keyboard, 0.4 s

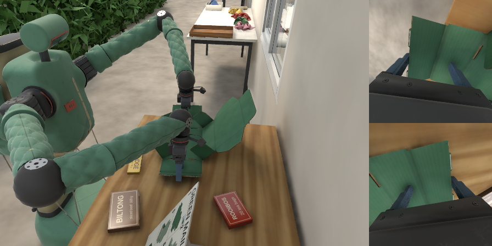R -19 724 796, -2 96 -26, -7 -26 -96, 94. L 9 712 1243, 1 97 23, -6 23 -97, 96. Base. Camera 753, 0 53 85, 100 0 0

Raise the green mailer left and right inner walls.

R> r1 w1 L> a1 r27 s8 k16 j1 x66
